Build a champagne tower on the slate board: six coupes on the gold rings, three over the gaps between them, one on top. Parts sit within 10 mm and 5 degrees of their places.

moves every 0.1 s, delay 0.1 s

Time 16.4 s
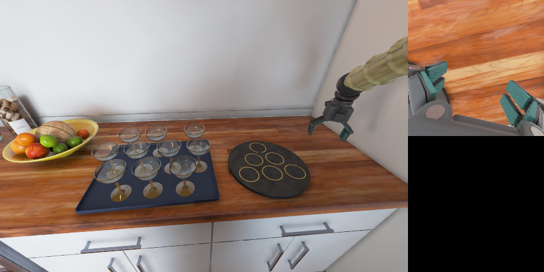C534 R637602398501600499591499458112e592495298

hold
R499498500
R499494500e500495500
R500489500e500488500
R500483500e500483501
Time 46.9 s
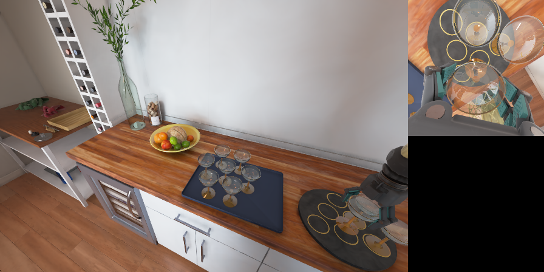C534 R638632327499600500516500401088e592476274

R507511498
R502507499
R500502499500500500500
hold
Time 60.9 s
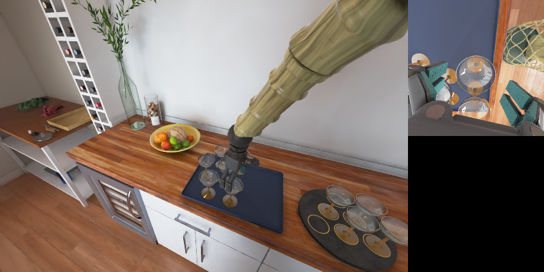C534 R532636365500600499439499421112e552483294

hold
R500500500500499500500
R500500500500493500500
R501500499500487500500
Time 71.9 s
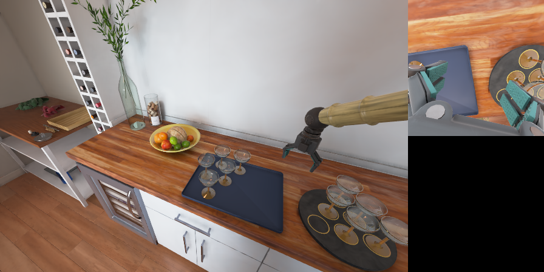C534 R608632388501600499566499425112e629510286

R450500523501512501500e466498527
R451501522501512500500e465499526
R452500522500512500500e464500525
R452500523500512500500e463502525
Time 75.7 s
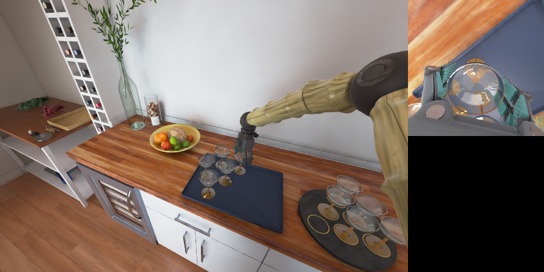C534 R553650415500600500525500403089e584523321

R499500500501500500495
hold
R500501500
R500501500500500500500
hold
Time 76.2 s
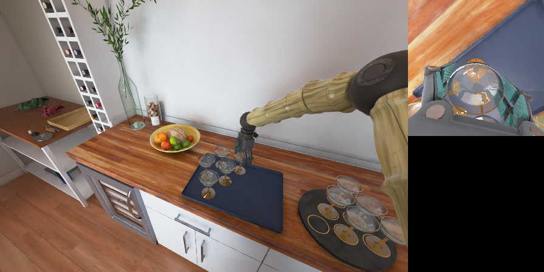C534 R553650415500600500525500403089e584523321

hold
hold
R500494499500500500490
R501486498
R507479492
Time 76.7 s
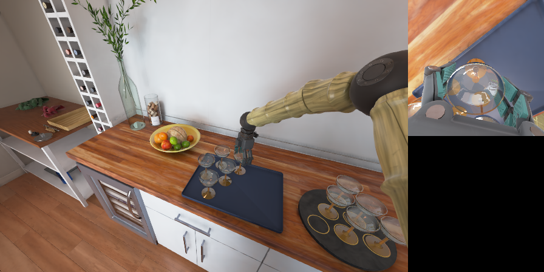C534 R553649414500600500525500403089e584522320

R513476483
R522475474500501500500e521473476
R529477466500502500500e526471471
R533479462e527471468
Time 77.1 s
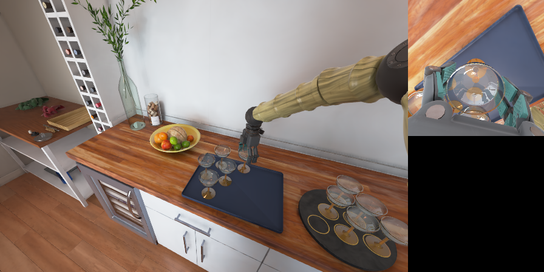C534 R561638406500600500524500403088e592509310

R533480461499502500500e525472467
R532481461499502500500e524474466
R532481461e524475465
R533481461499501500500e523477464
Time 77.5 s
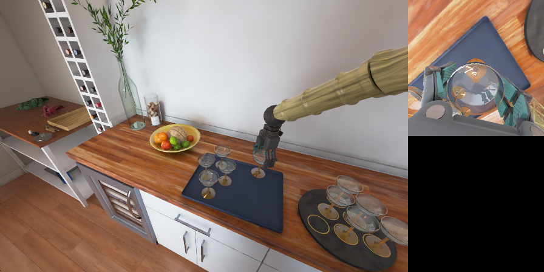C534 R573631391500600501521501402088e600500299

R533480462499502500500e523479462
R533481461499502500500e522481461
R533481461499502500500e521482460
R533481461e521483459
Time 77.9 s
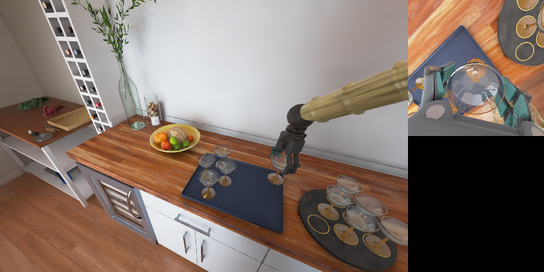C534 R587623374500600500519500402088e610490282

R533480461500502499500e520485457
R533481462
R533481462499502500500
R533483461e518491455
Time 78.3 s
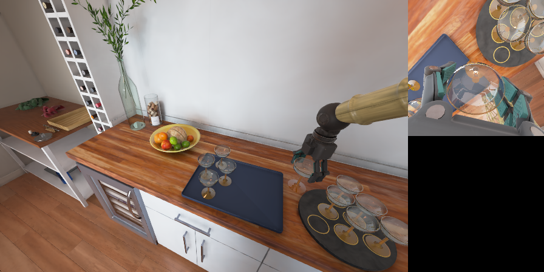C534 R601615357500600501517501401088e619483263

R532488463499501500500e518494458
R528500468499502499500e515498469
R523515473
R516532483499501500500
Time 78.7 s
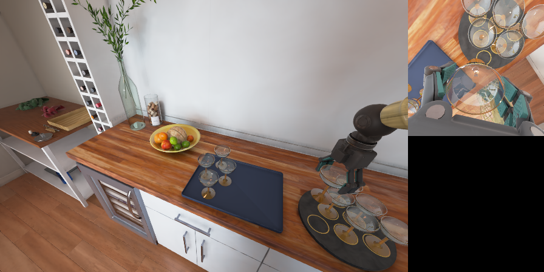C534 R615611342500600501514501401088e626481246

R509543491500502500500
R504545496e504513524
R500538499e504513524
R500527499500501500500e501510519
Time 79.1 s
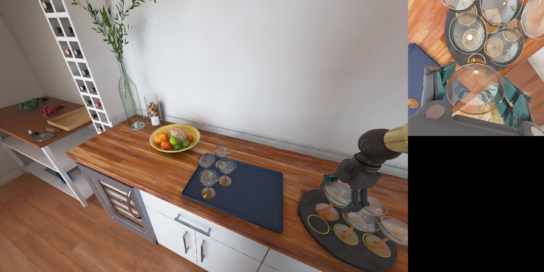C534 R620629336500600500512500401088e630487252

R500517499e500506512
R499508500e501504505
hold
hold
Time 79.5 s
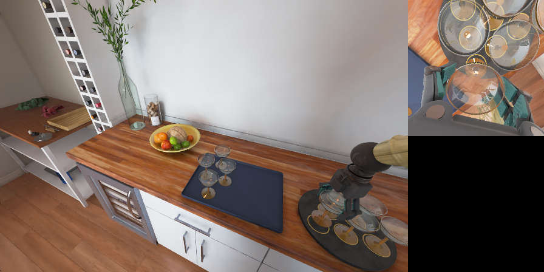C534 R620636336500600500511500401088e630489256

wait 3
R499499500
hold
hold
R499499500
hold
R499500500
R501506500
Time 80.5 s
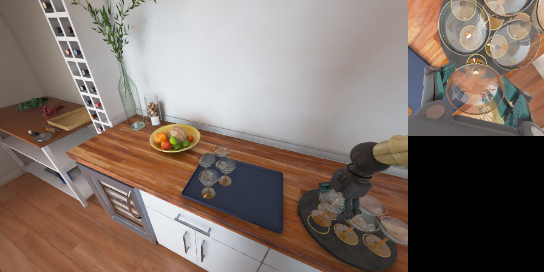C534 R620636336500600500511500401088e630488256

R502513500
R502518501
R501520500e501509514
R500516500e501507511
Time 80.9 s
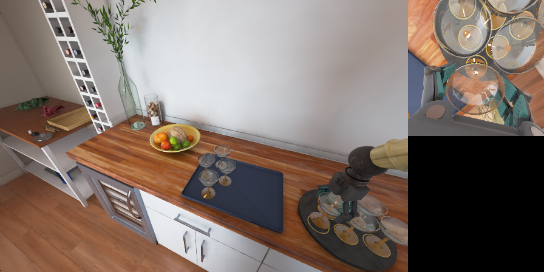C534 R620641336500600500511500401088e630491260

R499510500e500504508
R499505500e500502504
R500503500500500499523e500502502
Re500501501
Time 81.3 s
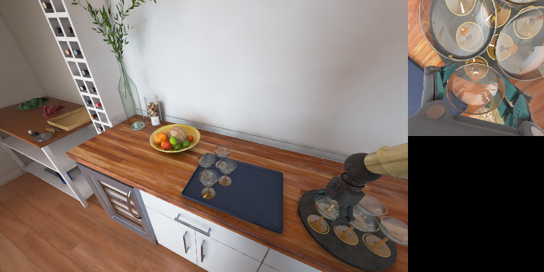C534 R620647336500600500511500401088e631493263

hold
R499500500
hold
hold
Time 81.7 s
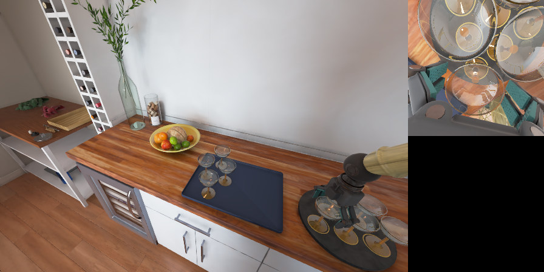C534 R620647336501600500511500401112e631493264

hold
R500492499
R499484500
R493474502
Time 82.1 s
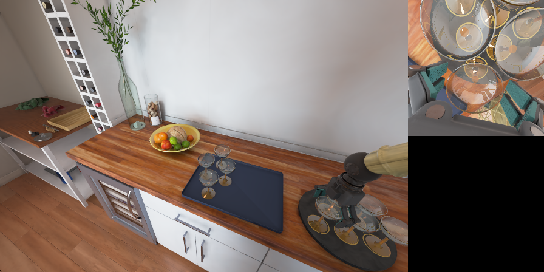C534 R620644336500600500511500401112e630492261

R486469504500498500500
R473472509500492500500e493489492
R461480513500486500500e492495503
R455491516500483500500e488498514
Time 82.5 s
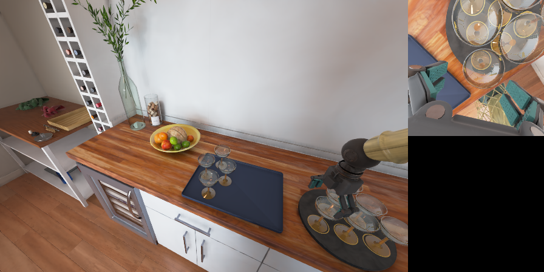C534 R612633339501600500519500402112e628487258

R452497517500482501500e486501521
R451500517500482501500e486503524
R452500516500483500500e486505524
R452501516500483500500e485506524
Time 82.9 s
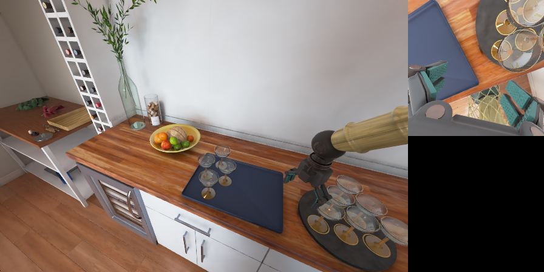C534 R591632346500600500545500410112e621487266

R452501516500482501500e485506524
R451500517500482501500e485507525
R452500517501482500500e484507525
R453501516501482500500e483508525
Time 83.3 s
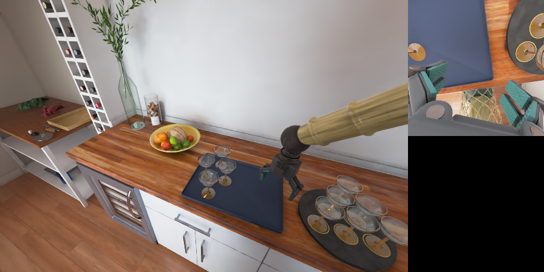C534 R568632354501600500569499428112e612490280

R452501516500483501500e483509525
R452500517500483501500e482511525
R452500517500482501500e481511524
R453500516501482500500e481512524
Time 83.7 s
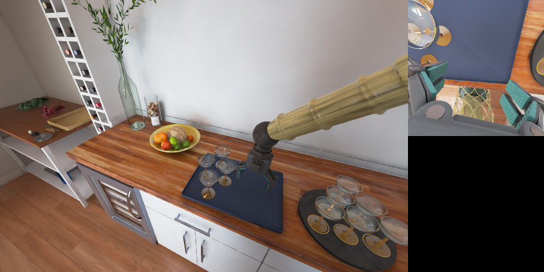C534 R550633360501600500584499446112e605493289

R452501516501482500500
R452501516500483501500
R452501516500483501500e479515524
R453501516501483500500e479516523
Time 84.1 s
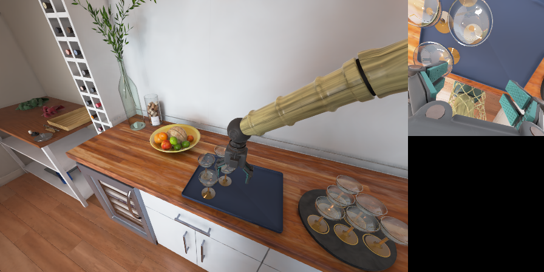C534 R526633369500600500597499474112e593500302

R455502516501483500500
R461503514500485501500
R467504511500489501500
R479507507501494500500
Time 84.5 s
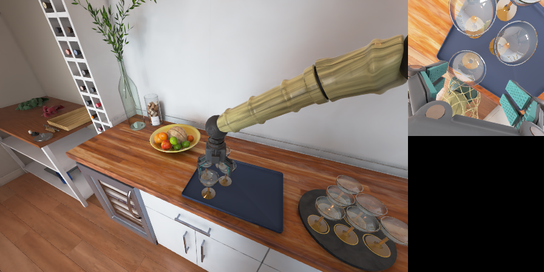C534 R509634375500600499600500496112e583507311

R490509503
hold
R500501500
R501500500500500501500
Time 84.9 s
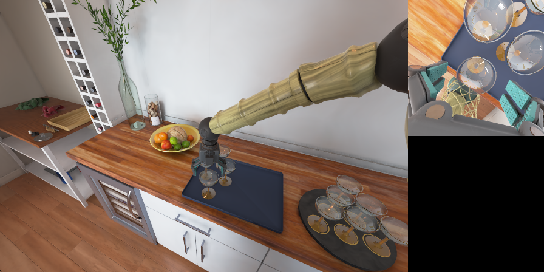C534 R506637376501600500600499498112e580508313

hold
hold
R500508500e501506504
R500517500e499511507
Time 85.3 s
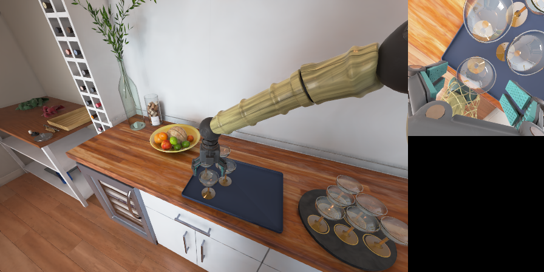C534 R506637376500600500600500498112e581508313

R500525501e495513509
R500527501e494513510
R500520500e495510508
R500513499e497506505
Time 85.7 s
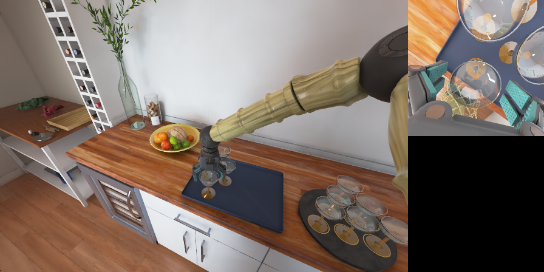C534 R506647376500600500600500498112e580513316

R500506499e498503502
Re499501501
hold
R500499500500500500473
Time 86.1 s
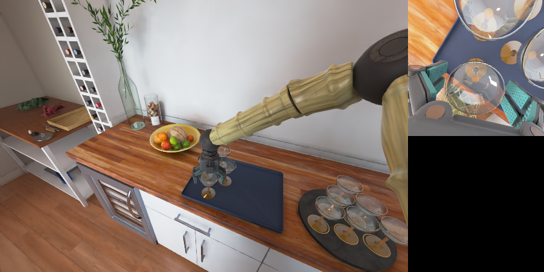C534 R506650376500600500600500498112e579515318

hold
hold
hold
hold
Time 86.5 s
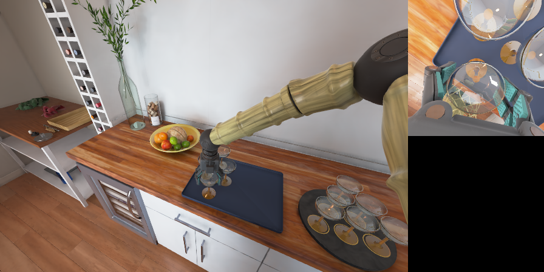C534 R506650376500600500600500498088e579515318

hold
R499493500500500500490
R499484500500500500490
R500470499500500500490e506486489
R500458499e509481485
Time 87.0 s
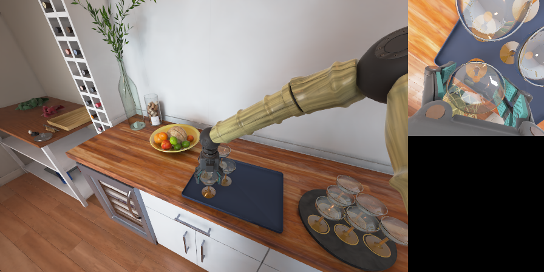C534 R506647376500600500600500498088e579513316

R501450499e510478482
R503447499e512478480
R511449496e517478477
R520453493e522480475
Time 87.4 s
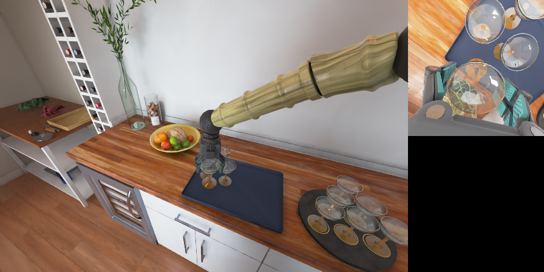C534 R507626376500600500600500498088e584504309

R531464490e529484474
R541475487e534488473
R548486485e538492473
R552494484e539495473
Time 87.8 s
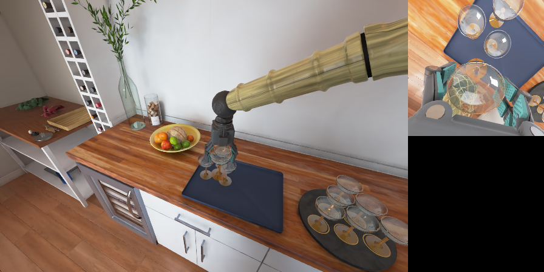C534 R519610371499600500600501498088e596496297

R553497483e539497472
R552497483500500499500e538499470
R552497483e536500469
R553497482e536501468
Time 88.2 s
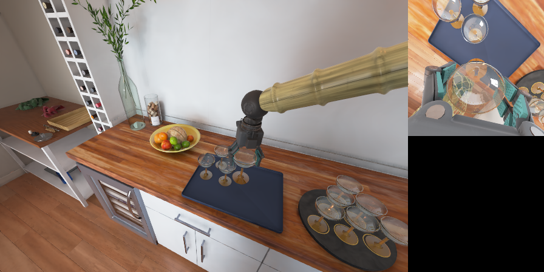C534 R542608364499600500600501498088e614495284

R552497483e535503467
R552497483e534505467
R553497484e533506465
R553497483e531507465
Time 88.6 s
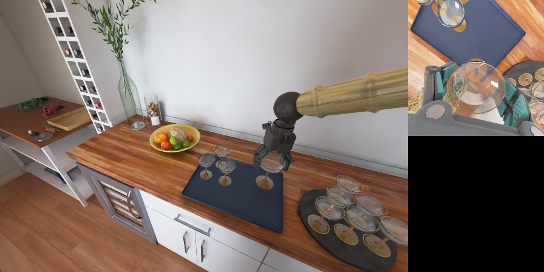C534 R565607356499600500600501498088e630496269

R552497483e530508464
R552496483e528509463
R553497483e527511463
R552496484e525512464
